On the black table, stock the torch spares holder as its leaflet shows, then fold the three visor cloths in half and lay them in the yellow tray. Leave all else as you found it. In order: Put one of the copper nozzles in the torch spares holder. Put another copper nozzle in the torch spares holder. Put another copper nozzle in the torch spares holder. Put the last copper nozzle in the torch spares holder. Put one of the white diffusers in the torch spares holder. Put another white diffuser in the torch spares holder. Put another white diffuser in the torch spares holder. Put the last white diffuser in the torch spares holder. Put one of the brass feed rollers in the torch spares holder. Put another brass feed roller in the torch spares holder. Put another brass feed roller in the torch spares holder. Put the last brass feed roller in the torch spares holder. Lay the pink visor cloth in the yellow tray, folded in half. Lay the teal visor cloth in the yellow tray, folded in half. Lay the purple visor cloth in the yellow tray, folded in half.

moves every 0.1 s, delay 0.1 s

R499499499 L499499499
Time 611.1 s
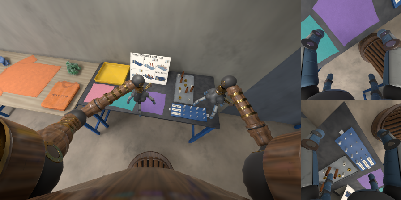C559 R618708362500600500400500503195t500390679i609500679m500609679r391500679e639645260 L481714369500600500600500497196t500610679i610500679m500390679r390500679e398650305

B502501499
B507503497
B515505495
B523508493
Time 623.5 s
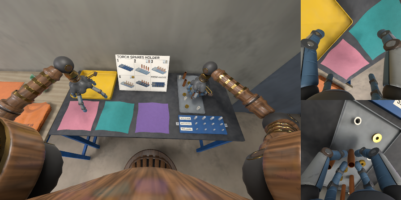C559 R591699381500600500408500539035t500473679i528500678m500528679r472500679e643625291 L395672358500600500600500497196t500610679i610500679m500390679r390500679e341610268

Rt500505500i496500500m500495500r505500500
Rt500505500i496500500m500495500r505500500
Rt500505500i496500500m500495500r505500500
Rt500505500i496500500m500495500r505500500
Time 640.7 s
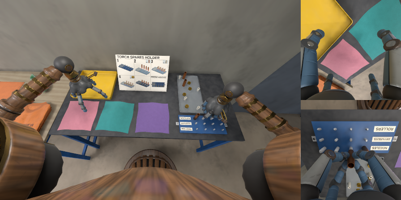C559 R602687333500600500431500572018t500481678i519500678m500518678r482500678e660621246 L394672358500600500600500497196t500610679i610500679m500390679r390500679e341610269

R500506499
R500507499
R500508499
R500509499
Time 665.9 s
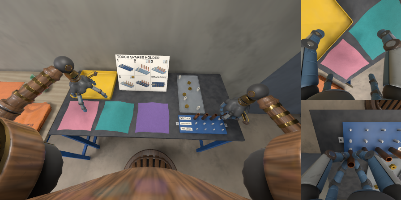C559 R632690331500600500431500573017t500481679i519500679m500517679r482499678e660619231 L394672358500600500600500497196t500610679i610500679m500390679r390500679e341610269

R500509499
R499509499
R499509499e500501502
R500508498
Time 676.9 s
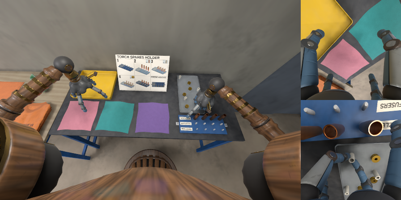C559 R597705355500600500437500577012t500485678i635500666m500516678r365500666e649633265 L395672358500600500600500497196t500610679i610500679m500390679r390500679e341610269

Rt500511494i492500505m500484491r508500505
R500498499i492500505r508500505
R500493499i492500505r508500505e503495503
R501488499i491500505r509500505
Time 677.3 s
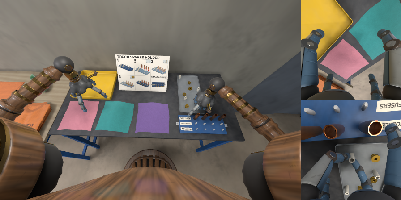C559 R597705355500600500437500577012t500485678i627500672m500516678r374500672e649633265 L394672358500600500600500497196t500610679i610500679m500390679r390500679e341610269

R501486499
R500486499i495500502r505500502
R500485499i496500502r504500502
R500484499
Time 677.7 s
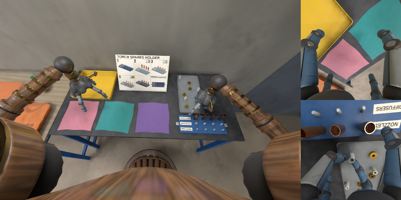C559 R597698355500600500437500578012t500485678i618500676m500516678r383500676e651630266 L394672358500600500600500497196t500610679i610500679m500390679r390500679e341610269

R500483499
R500482499
R500482499
R501481499
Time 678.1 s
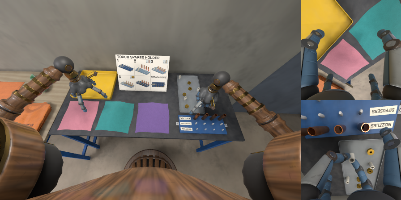C559 R597691355500600500437500577012t500485678i616500677m500516678r384500677e652628266 L394672358500600500600500497196t500610679i610500679m500390679r390500679e341610269

R500481499
R500480498500499500500
R499481496500494500500
R498482493500489500500
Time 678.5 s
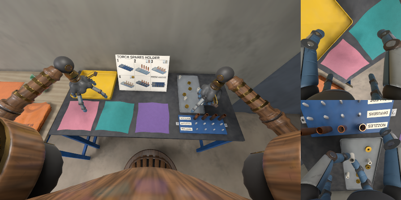C559 R597683355500600500435500576012t500485678i616500677m500516678r384500677e653625268 L394672358500600500600500497196t500610679i610500679m500390679r390500679e341610269

R497486487500486500500
R495490482500485500500e508488495
R494494479500485500500e508489493
R493497479499484501500
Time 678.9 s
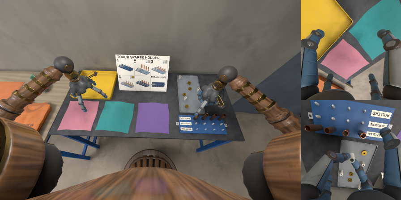C559 R595678349501600501421500561012t500485678i616500677m500516678r384500677e657621266 L394673358500600500600500497196t500610679i610500679m500390679r390500679e341610269

R493499479499484501500
R494499479500484500500
R494499479500484500500
R494499479499484500500
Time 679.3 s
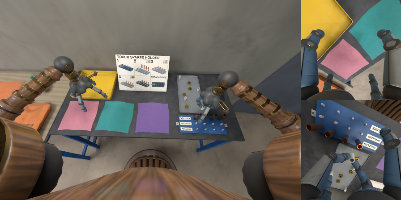C559 R592677340500600501408500539012t500485678i616500677m500516678r384500677e660617262 L394672358500600500600500497196t500610679i610500679m500390679r390500679e341610269

R493500479499484500500
R493501479500485501500
R494501480500485501500
R494502480500485500500
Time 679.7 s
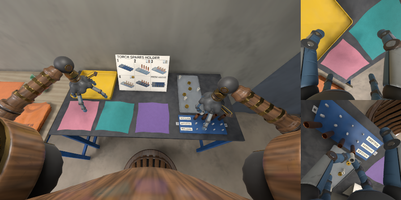C559 R589678330500600500401500513012t500485678i616500677m500516678r384500677e662613256 L394672358500600500600500497196t500610679i610500679m500390679r390500679e341610269

R494505481500485500500
R495508484499487500500
R497512489499489500500
R499516494500492500500
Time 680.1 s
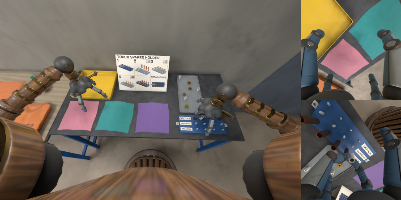C559 R587681324500600500400500495012t500485678i616500677m500516678r384500677e664611254 L394672358500600500600500497196t500610679i610500679m500390679r390500679e341610269

R500517497
R500516499
R500515499
R501514499
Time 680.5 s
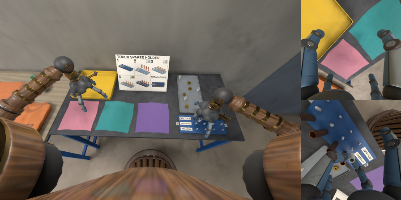C559 R586688323500600500401500490012t500485678i616500677m500516678r384500677e663613253 L394672358500600500600500497196t500610679i610500679m500390679r390500679e341610269

R500514498
R500513499
R500512499
R500510499
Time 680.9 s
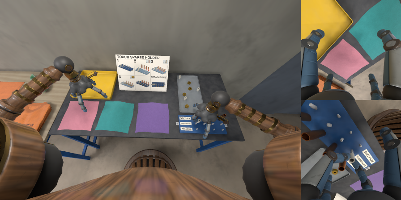C559 R586694323500600500401500490012t500485678i616500677m500516678r384500677e662615252 L394672358500600500600500497196t500610679i610500679m500390679r390500679e341610269

hold
hold
hold
R500501498
R499504498
